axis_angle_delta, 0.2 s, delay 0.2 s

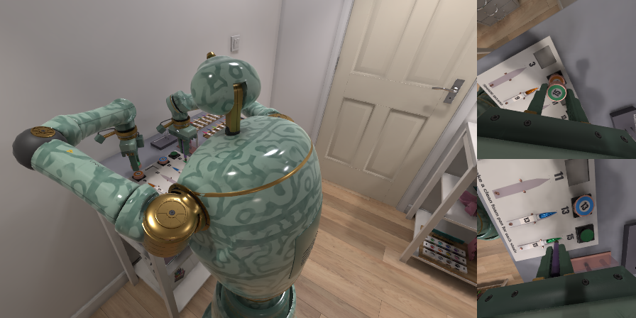R 457 -128 72, 1 0 -100, 100 -1 1, 11. L 526 54 82, 0 0 -100, 77 -64 0, 36. Base. Camera -169 420 625, 44 -68 -59, -82 -57 3

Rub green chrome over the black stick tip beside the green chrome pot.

right position: -1.5 0.3 0.0; rotation: 0.28 0.95 0.10 0.8; gripper: 0.0
left position: 0.0 0.0 0.0; gripper: 2.2
base: 0.0 0.0 0.0
